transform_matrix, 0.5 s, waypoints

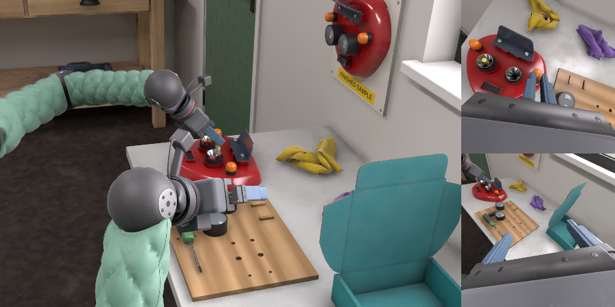R 653 8 1091, 44 79 -43, 87 -26 42, 110. L 565 549 920, 57 36 -74, 54 -84 0, 10. Camera 741 -808 1608, -9 88 -47, 99 12 4
right matrix: -0.220 0.872 0.437 0.653 0.554 -0.257 0.792 0.008 0.803 0.416 -0.427 1.091; gripper: 0.110
left matrix: 0.623 0.535 0.571 0.565 0.398 -0.845 0.358 0.549 0.674 0.004 -0.739 0.920; gripper: 0.010

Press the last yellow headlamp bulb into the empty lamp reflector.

left matrix: 0.588 0.606 0.537 0.548 0.446 -0.796 0.410 0.609 0.675 -0.002 -0.737 0.899; gripper: 0.000
